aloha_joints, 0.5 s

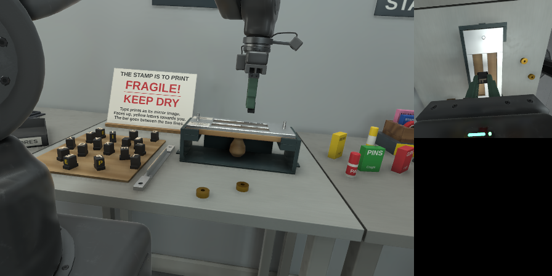R joints 21 45 74 0 62 70, 562 -258 146, 0 1 -100, -100 2 0, 18. Torso joints 468. Base. Camera -85 -207 251, 95 8 -31, 10 -99 6
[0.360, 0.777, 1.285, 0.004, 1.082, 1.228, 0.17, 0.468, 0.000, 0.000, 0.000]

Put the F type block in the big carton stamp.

[0.416, 0.837, 1.187, 0.006, 1.121, 1.184, 0.10, 0.468, 0.000, 0.000, 0.000]
